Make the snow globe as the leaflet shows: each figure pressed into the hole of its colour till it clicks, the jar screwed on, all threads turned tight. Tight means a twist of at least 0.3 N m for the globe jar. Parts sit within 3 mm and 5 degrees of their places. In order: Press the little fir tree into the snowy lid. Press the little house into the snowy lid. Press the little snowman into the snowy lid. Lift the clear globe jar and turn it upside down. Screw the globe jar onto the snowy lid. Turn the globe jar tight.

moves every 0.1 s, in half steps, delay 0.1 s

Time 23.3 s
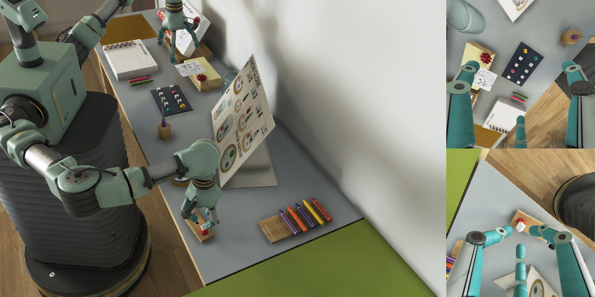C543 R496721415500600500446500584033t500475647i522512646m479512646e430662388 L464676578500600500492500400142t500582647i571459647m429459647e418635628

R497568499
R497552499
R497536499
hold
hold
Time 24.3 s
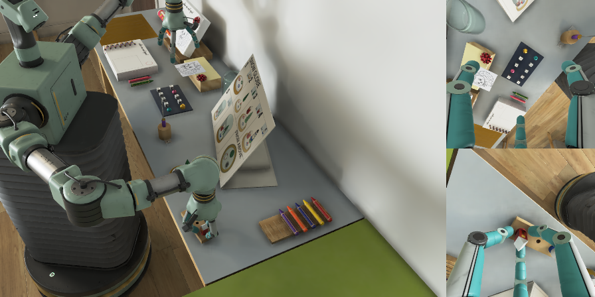C543 R496731415500600500446500584027t500479647i519511647m481511646e430668388 L464676578500600500492500400142t500582647i571459647m429459647e418635628

R498498501t500505500i496498500m504498500
Rt500505500i496497500m504498500
Rt500505500i496497500m504498500
Rt500501500i499500500m504497500
Rt500503498i495498497m504498498
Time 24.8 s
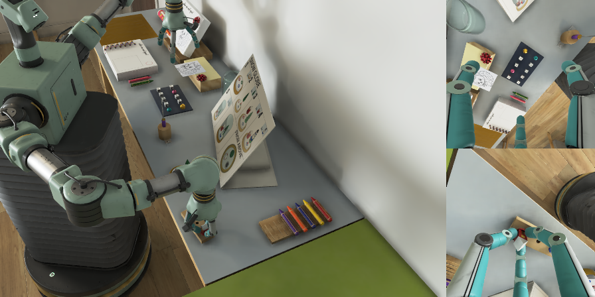C543 R496731415500600500446500584016t500485647i515508647m486508647e430668388 L464676578500600500492500400142t500582647i571459647m429459647e418635628

Rt500508496i489494494m510494494
Rt500510495i487493493m511494493
Ri488494494
Rt500508496
hold
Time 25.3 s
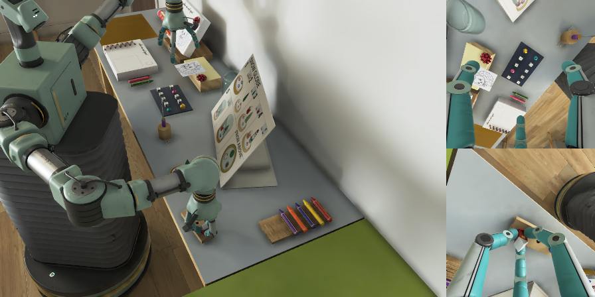C543 R496732415500600500446500584013t500487646i514508646m487507646e430668388 L464676578500600500492500400142t500582647i571459647m429459647e418635628

hold
R497490499
R497476499
R497442499
R496408505
R488386525500502500500
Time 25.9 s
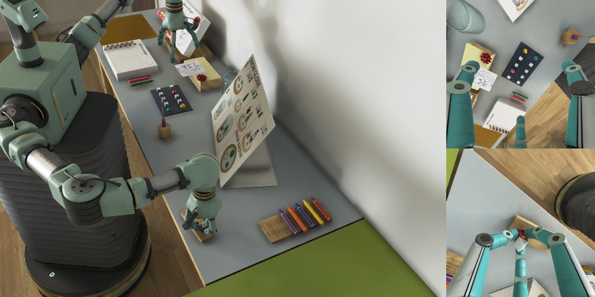C543 R496726415500600500446500584013t500487646i514508646m487507646e430665388 L464676578500600500492500400142t500582647i571459647m429459647e418635628

R478382553498506501500
R463404591498512501500
R451430620498516501500
R440458640500518500500
R437474649500520500500m511496495e535504541
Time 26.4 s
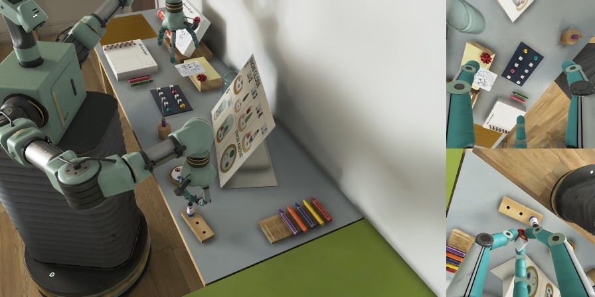C543 R489709431500600499452501588013t500487646i514508646m487507646e432655391 L464676578500600500492500400142t500582647i571459647m429459647e418635628

R435486653500520500500
R436494655501520502500
R436502655501520502500
R437508652503518501500
R443518636502518499500
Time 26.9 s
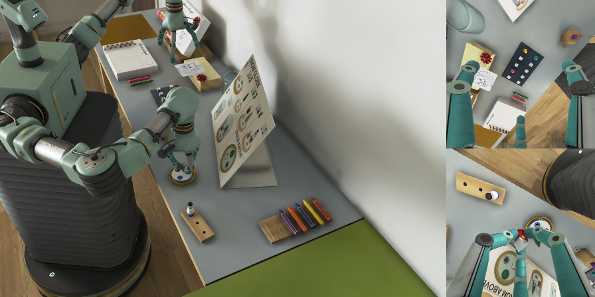C543 R478708461500600499464501593013t500487646i514508646m487508646e440658402 L464676578500600500492500400142t500582647i571459647m429459647e418635628

R451526613502514499500
R466522574500510500500
R479514541501506502500
hold
hold
